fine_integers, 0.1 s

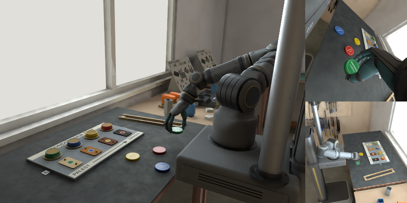R 297 -105 67, 0 0 -100, 53 85 0, 47, tips 13 9 104, 18 68 106, 3 69 105. Base. Camera -66 758 453, 46 -84 -28, -87 -49 2
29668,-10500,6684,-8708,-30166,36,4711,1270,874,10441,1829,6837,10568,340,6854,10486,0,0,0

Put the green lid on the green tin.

34323,-5320,7476,-9104,-30057,31,3232,1348,1532,10455,1804,6325,10544,342,6659,10465,12,-18,-3
